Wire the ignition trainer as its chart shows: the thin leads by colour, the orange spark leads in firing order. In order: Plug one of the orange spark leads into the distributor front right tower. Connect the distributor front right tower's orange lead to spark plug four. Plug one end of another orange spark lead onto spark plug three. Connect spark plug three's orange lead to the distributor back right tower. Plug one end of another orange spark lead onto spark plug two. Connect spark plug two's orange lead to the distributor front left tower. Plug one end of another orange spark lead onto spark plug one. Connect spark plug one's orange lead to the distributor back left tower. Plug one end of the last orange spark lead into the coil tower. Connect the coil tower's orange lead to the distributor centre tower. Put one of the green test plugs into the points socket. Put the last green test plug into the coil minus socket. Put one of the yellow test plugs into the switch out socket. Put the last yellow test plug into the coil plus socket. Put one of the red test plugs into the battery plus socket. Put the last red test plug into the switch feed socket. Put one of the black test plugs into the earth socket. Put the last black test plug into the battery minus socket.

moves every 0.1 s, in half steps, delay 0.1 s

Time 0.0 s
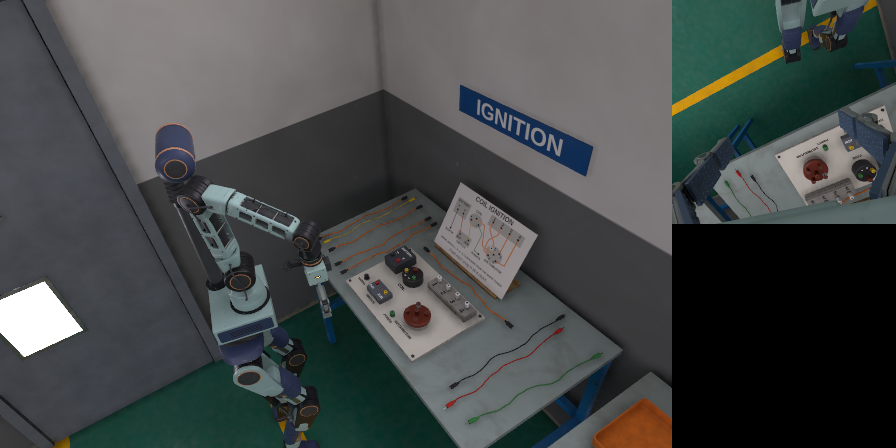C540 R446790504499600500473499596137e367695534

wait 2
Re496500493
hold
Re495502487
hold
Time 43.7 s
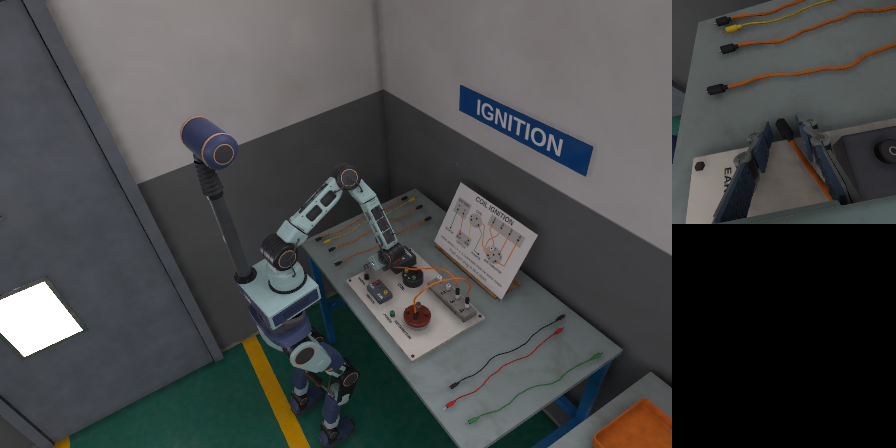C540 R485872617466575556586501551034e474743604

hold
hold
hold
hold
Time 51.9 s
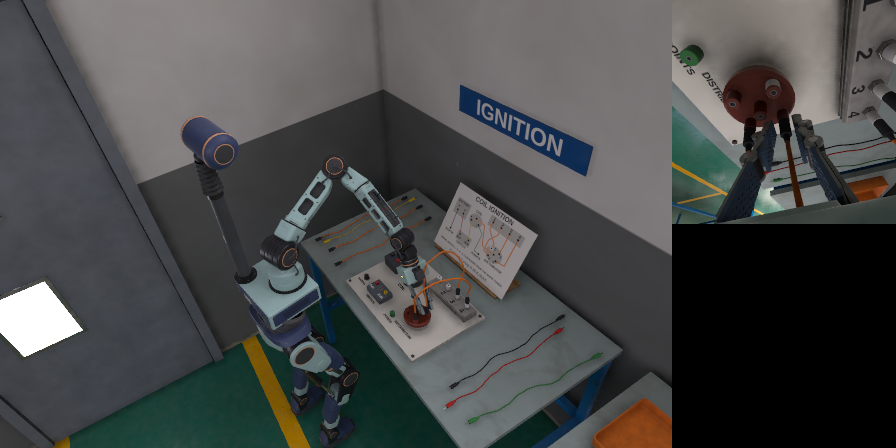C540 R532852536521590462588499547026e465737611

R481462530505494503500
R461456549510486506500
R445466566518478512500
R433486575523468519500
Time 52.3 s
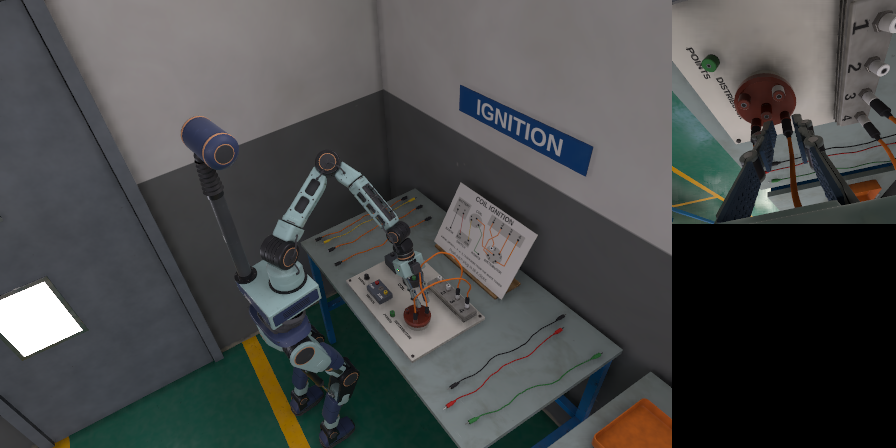C540 R528845542521592467585499552026e458730611

R425506584527460524500e464436449
R423522584528456528500e483456451
R423530584527456530500e500476461
R425534584525456533500e512492476
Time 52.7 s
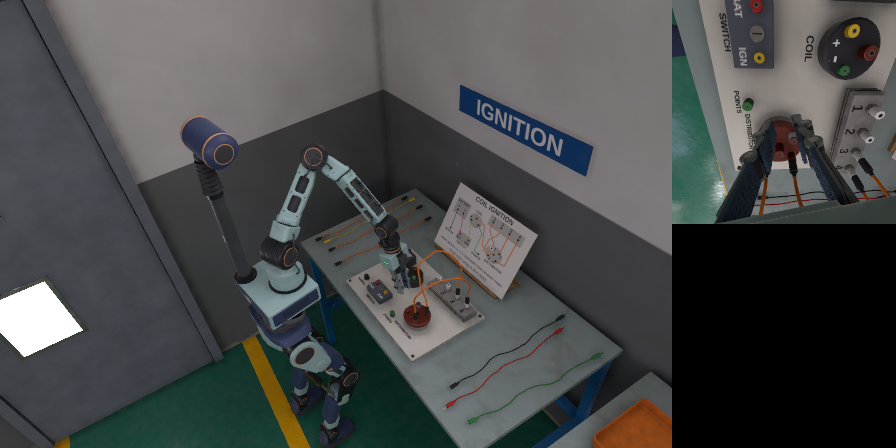C540 R512845559512599489568500573026e450716602

R425534586524456535500e522508490
R427528585520456538500e524518504
R428520587516456539503e521526517
R429512591515458542500e518530528
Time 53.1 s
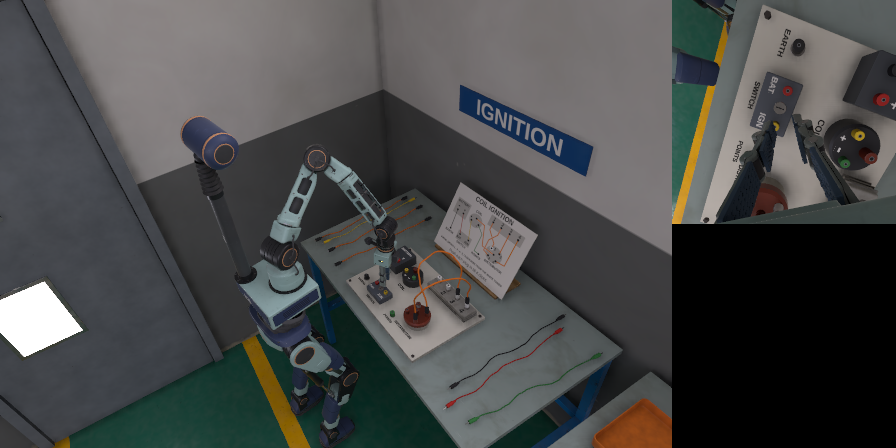C540 R498851575491600504545500589026e452717599

R429508593511458543506
R429506593507458542500
R429506593504460540500
R427514593500460541500
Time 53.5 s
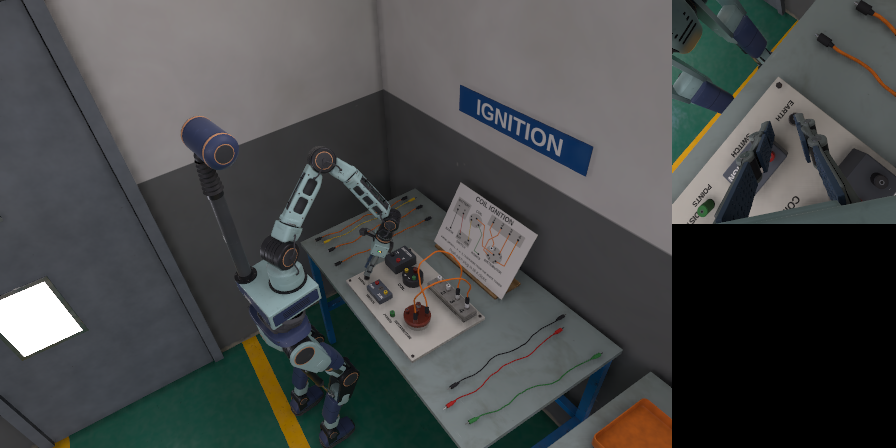C540 R481854597457590504510501599032e455724607

R427522591498460542500e509574566
R424522590496460540500
R424516582494460539500
R431514570492464533500
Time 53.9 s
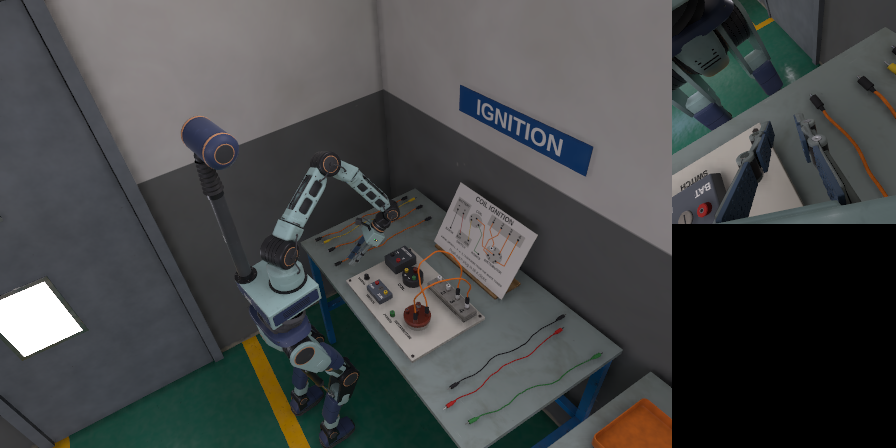C540 R467857614435575488483501599032e456738620

R442516556493470527500
R462524535494480516500
R478532518498490509500
R491524506
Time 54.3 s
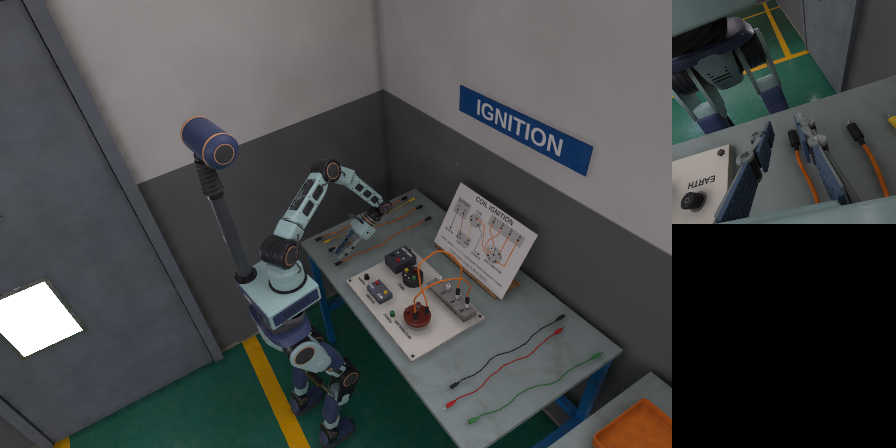C540 R453861629426557464457501590032e454752630

hold
hold
hold
R499508498500498500500
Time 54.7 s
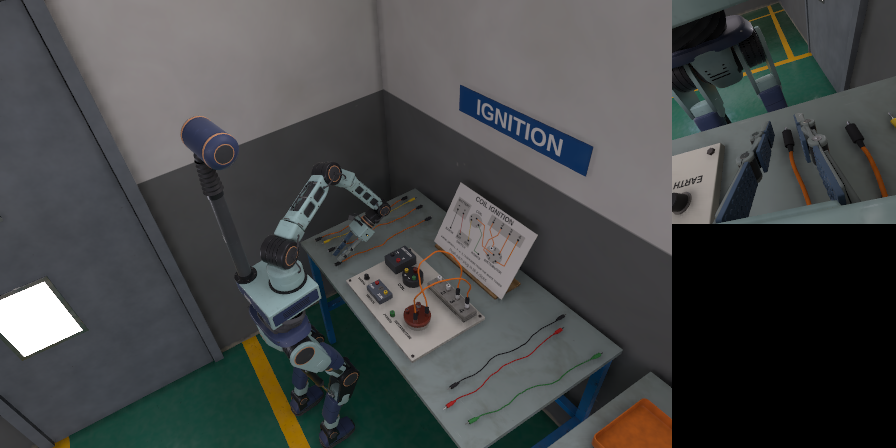C540 R451864630425556463456500590032e454755631

R499518498
R499530498499496498500
R502534499e499526511
R500534500502498499500e500526508
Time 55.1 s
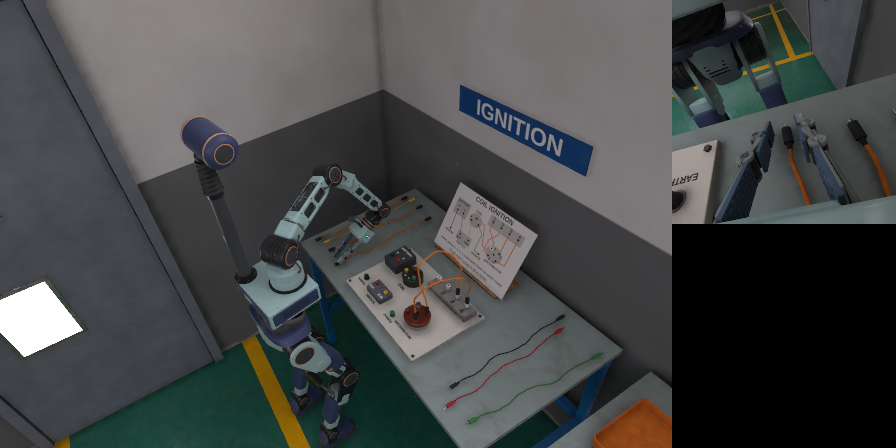C540 R451868629426556462454500589032e455758632

R500526500502500499467
R500514500
hold
hold
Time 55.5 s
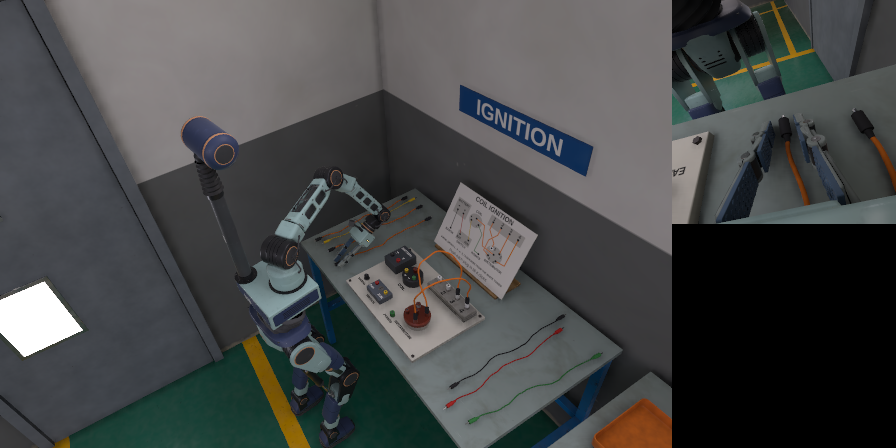C540 R452873629427556462454500589027e455762633

hold
hold
hold
hold
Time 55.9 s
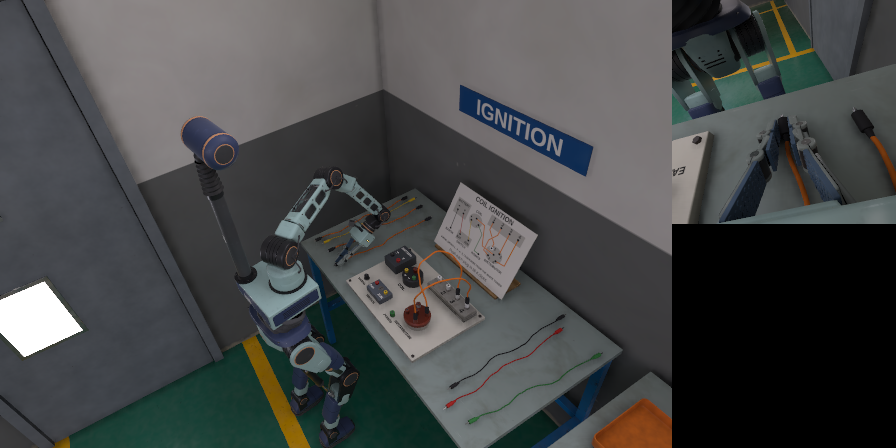C540 R452873629427556462454500589014e455762633

R502480491501502498500
R505456480504506493500
R511440462508512483500
R516434444508518477500
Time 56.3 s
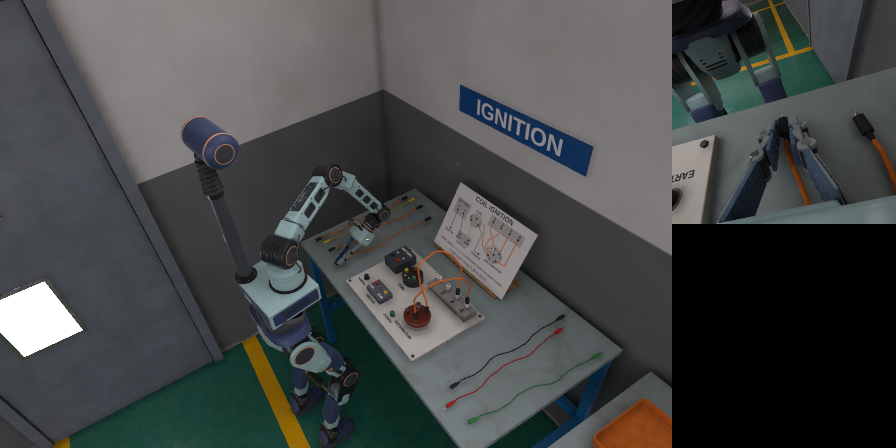C540 R452869627428559464456500590014e454756632

R524430426509524471500e470376442
R529428412510526466500e462376427
R535430404509526464500e459382416
R540434399507526463500e455394408
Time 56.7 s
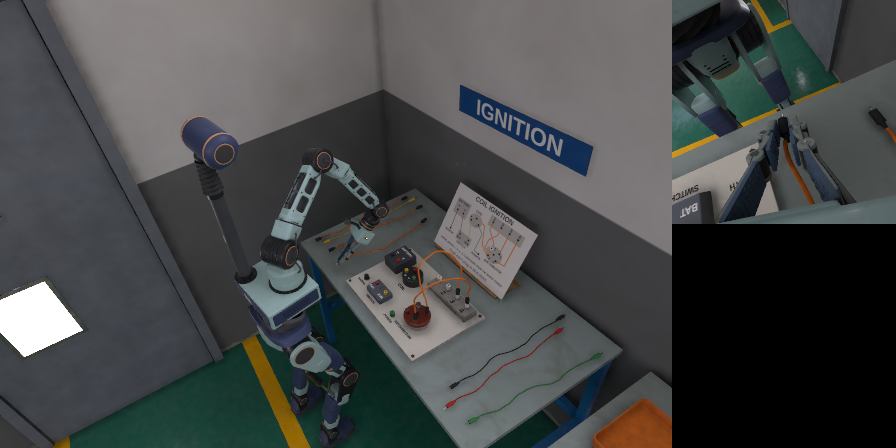C540 R457854612438576482472500596014e448729619

R546438397505526464500e452408405
R552442400503526462500e451424407
R567450408500528461500
R582458419498530459500
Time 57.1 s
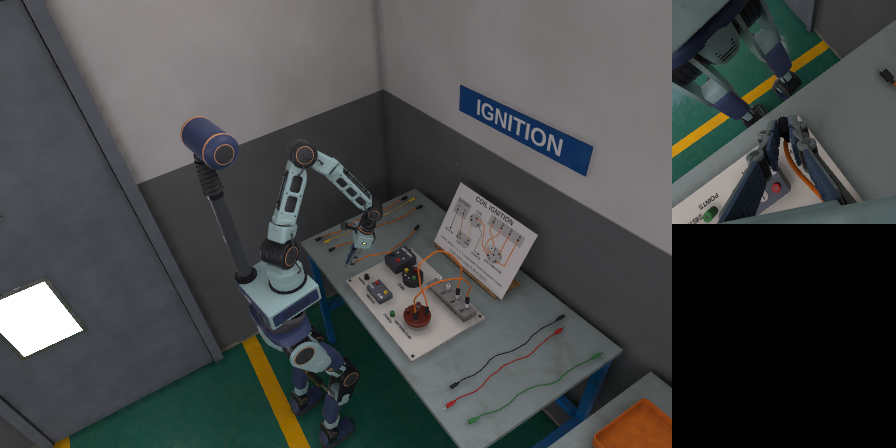C540 R466840591459591498492499600014e439708598

R602476449495532456500
R615494482492532454500
R627510510490530455500
R630520522491526457500
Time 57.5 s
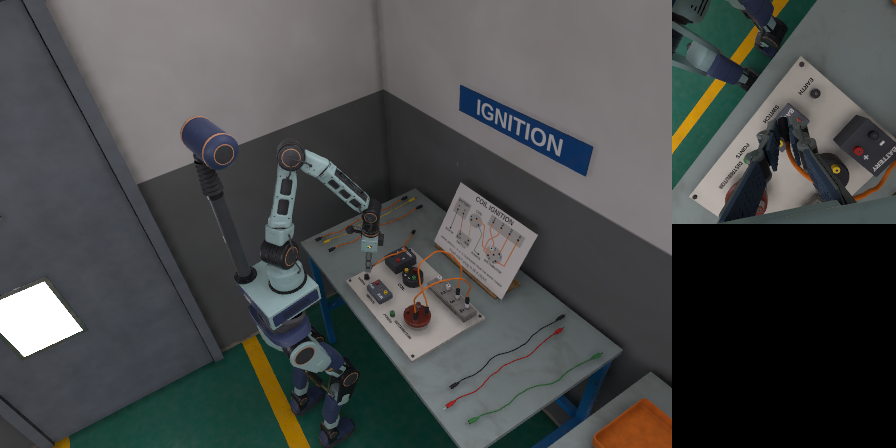C540 R487835579490599502516500599014e433702587

R635520519489522457500
R634516506489516459500e534540557
R635512487488512462500
R634508467488510462500
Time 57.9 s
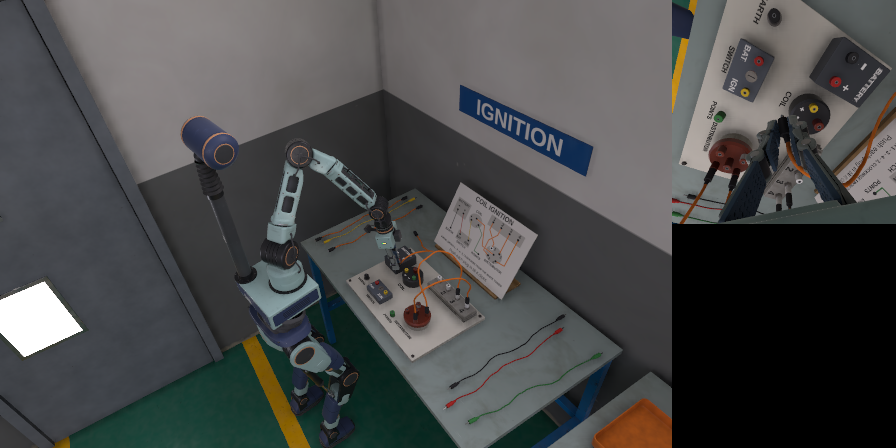C540 R514839582519598494532500595014e439709598

R631506454488508464500
R623504447489506466500
R605510450489504472500
R585516455490502478500
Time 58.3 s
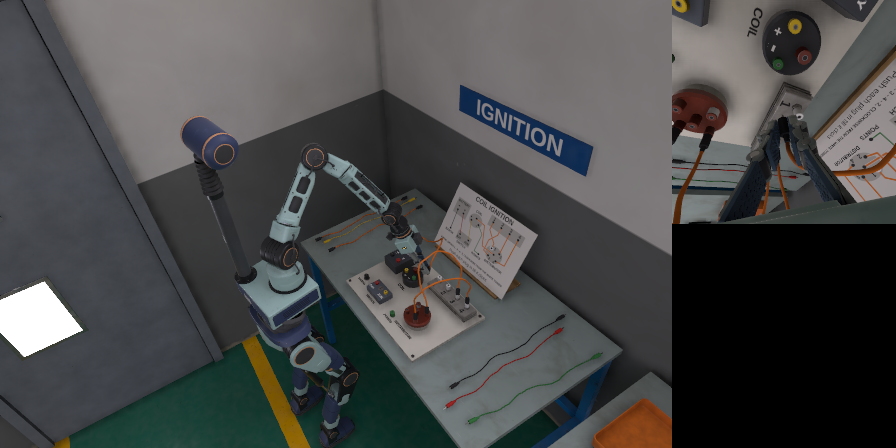C540 R542841573542589483538500592014e451717602

R560522468494502483500
R536526480497500488500
R519518495
R506508500
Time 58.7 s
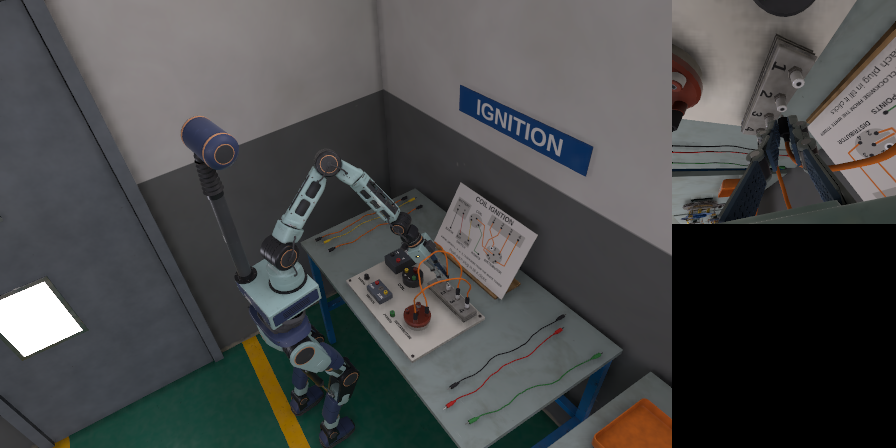C540 R555845565552582478540500592014e461723599

hold
hold
hold
R501504502
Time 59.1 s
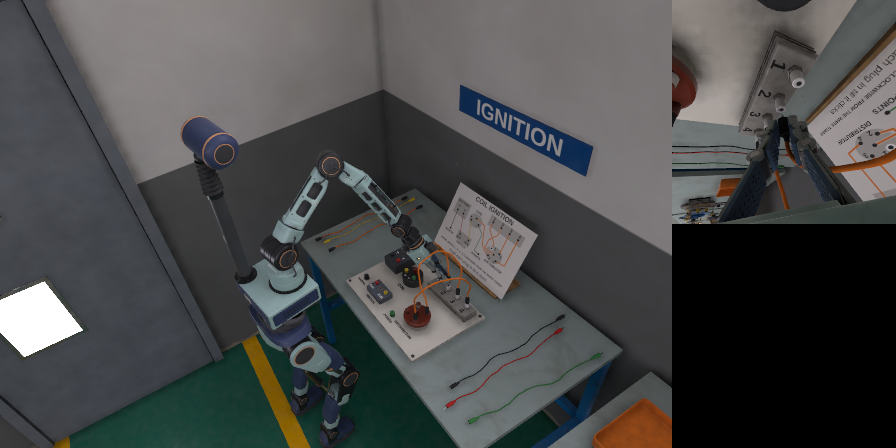C540 R556846565553582478539499592014e462723597

R502508501501500498500
R502510499
R500510500
R501510502
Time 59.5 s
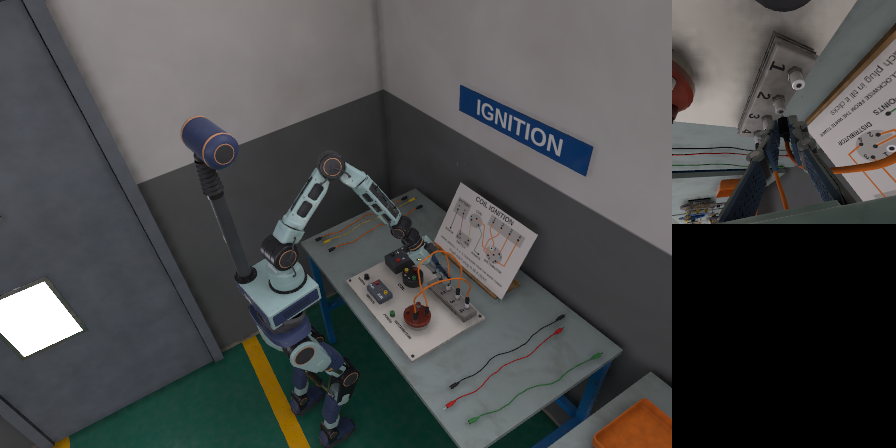C540 R556847565553582478539499592014e463723596

R500510500
R500510500
R502512499
R502516499
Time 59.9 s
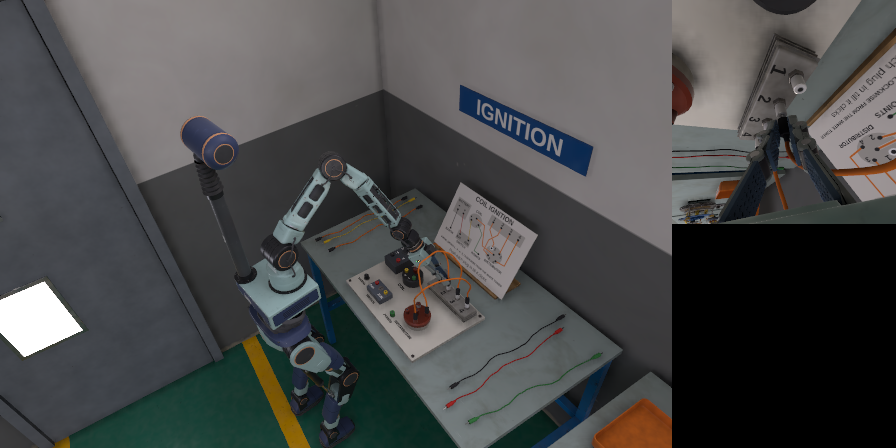C540 R556849565554582479539498592014e464724595

R502518499
R502520499
R502524499
R502528501
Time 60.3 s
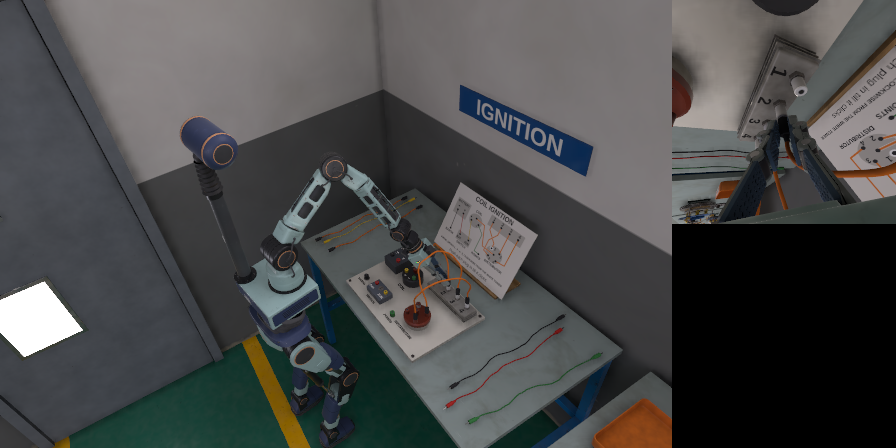C540 R556850565554581478539498592014e465724594

R502502499500500500500
hold
R502502499
hold
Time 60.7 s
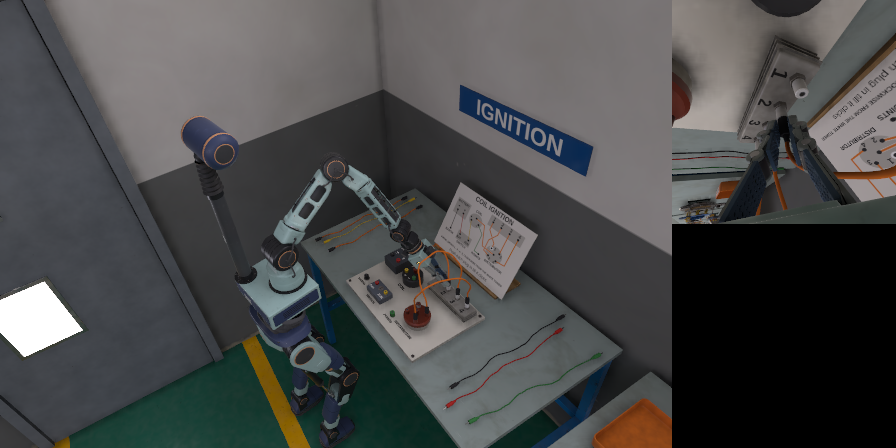C540 R556851565554581478539498592014e466724594

R502502499501500502500
hold
hold
R501502502
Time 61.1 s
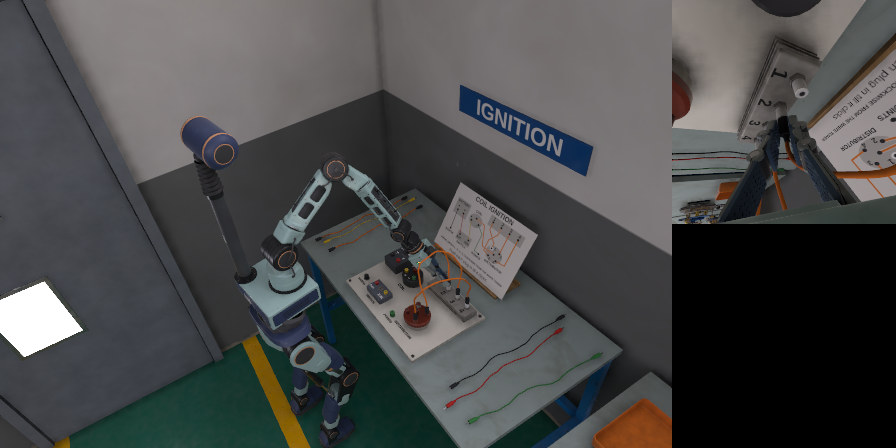C540 R556851565554582478539498592014e466724594

R501500502
hold
hold
R500498500
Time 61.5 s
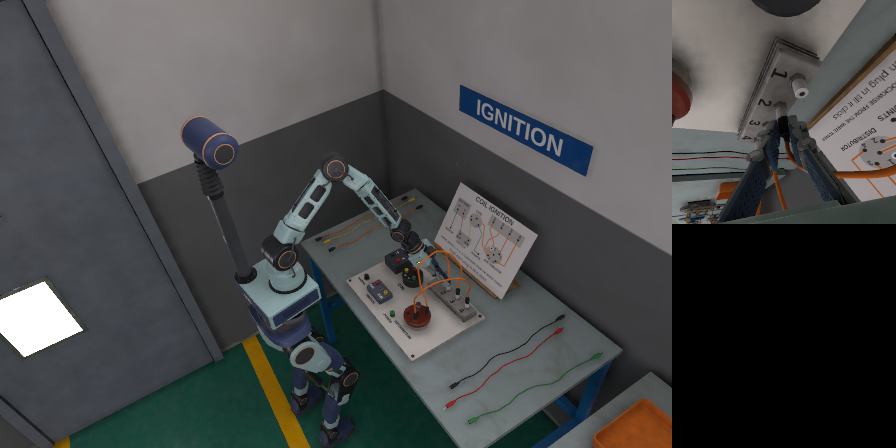C540 R556851565554581478539499592014e466725595

hold
R500496500
hold
hold
R501496502500500500512
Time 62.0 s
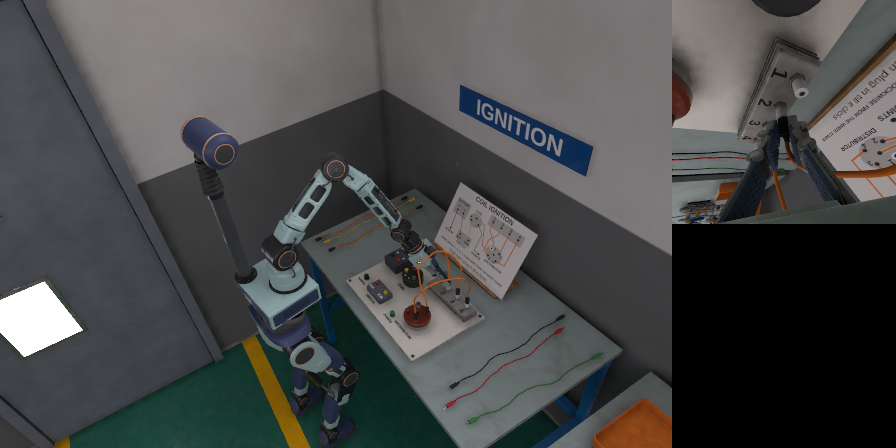C540 R556851565554582478539499592014e466724595

hold
R500498500
hold
hold
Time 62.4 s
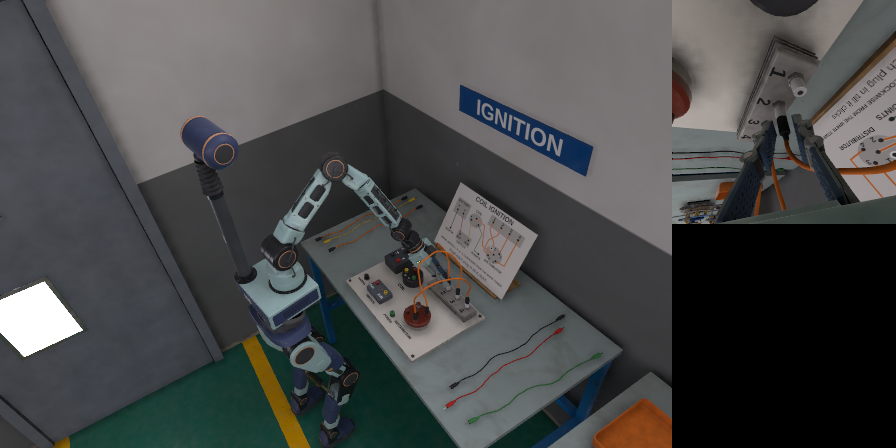C540 R556850565554582478539499592026e465724595

hold
R483484506502500501500
R463470516503502503500
R435470527505504511500
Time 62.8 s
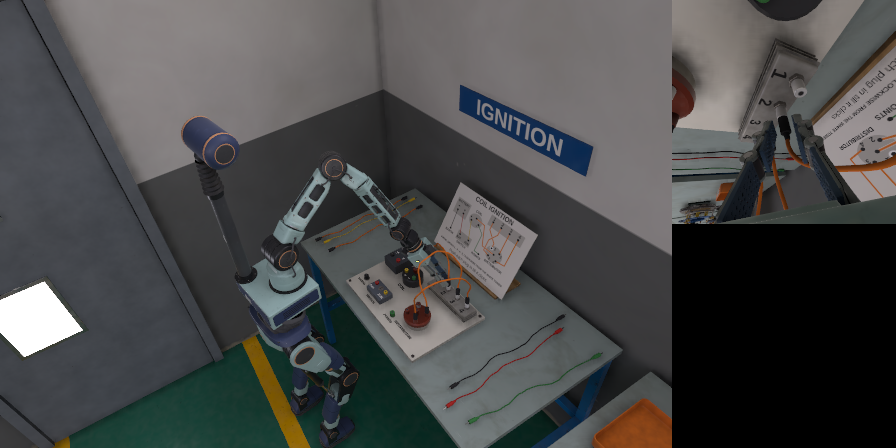C540 R555850565553582479539498592026e464723595

R416484536507506521500
R402506546514510529500
R396524554518514537500
R405536564519518542500
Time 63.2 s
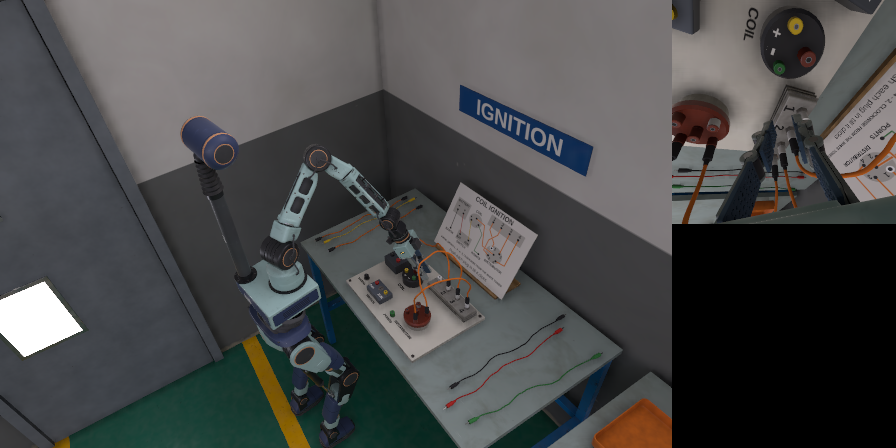C540 R535846574538591484545497589026e452718602

R421540576522522544503
R451528591525528541503
R484514603526532537503
R517498611525534533500
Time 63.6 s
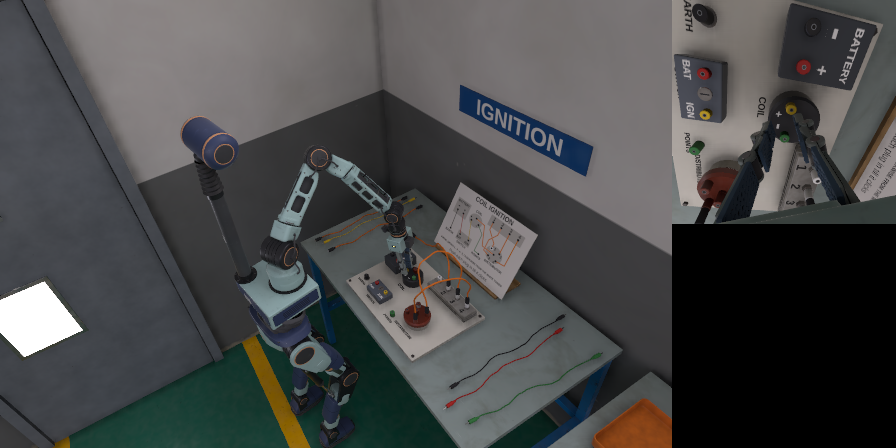C540 R521852589511599494558498581029e451722609

R536492615524534527500
R543494617527534524500
R543502617529532523503e557558497
R535516617533530522500e558558491
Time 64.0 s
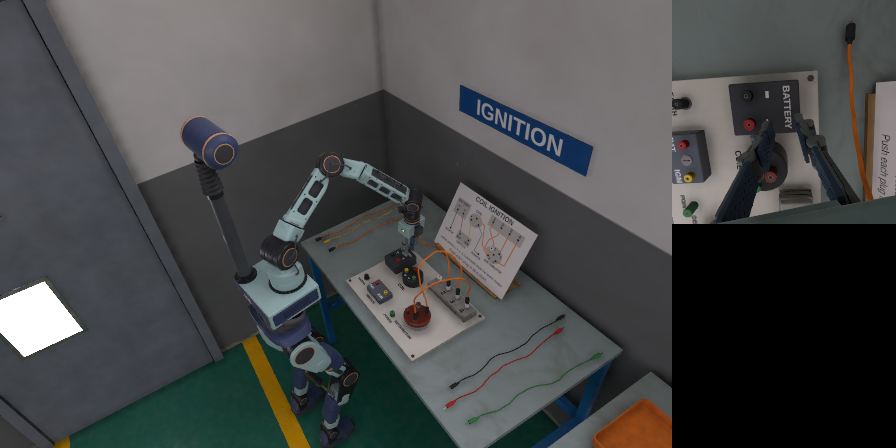C540 R528851616489598514579500561032e461733611

R524528622539530523500e558558485
R521526621540532520500
R523520618539534517500
R523516606534532512500
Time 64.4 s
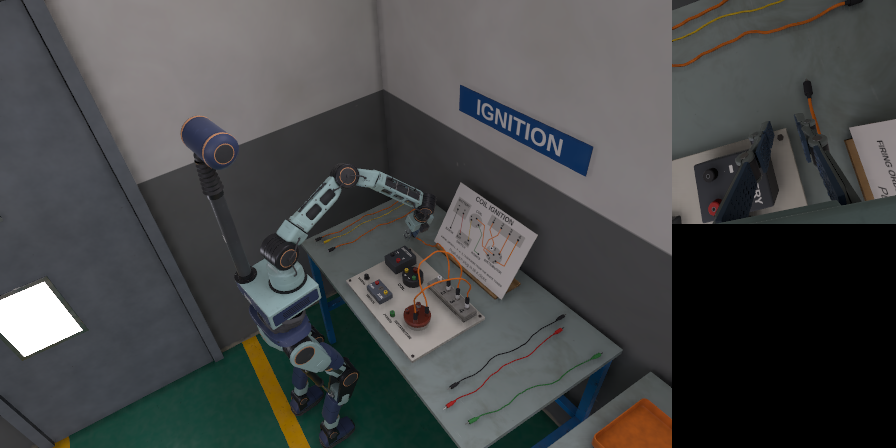C540 R534856642480589542591501542033e472745610

R522518585525528508500
R517526556516520504500
R511532532511512501500
R505522513
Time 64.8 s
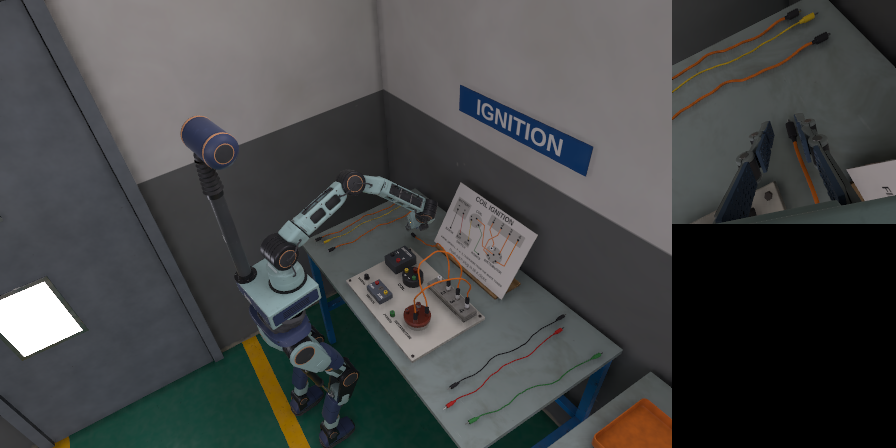C540 R537861658484580558597501526033e477753608

R503508503
hold
hold
R501510498504496499500
